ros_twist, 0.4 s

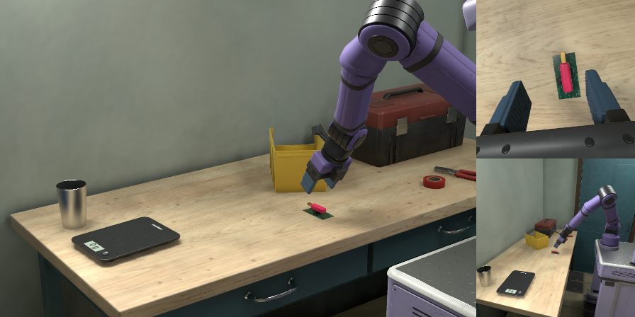R 739 133 90, 52 3 -85, 1 -100 -3, 66. Camera -726 1382 793, 78 -54 -31, -57 -82 -2

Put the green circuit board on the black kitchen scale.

twist: {linear: {x: 0.002, y: -0.009, z: -0.051}, angular: {x: -0.09, y: 0.04, z: -0.01}}
gripper: {position: 0.066}
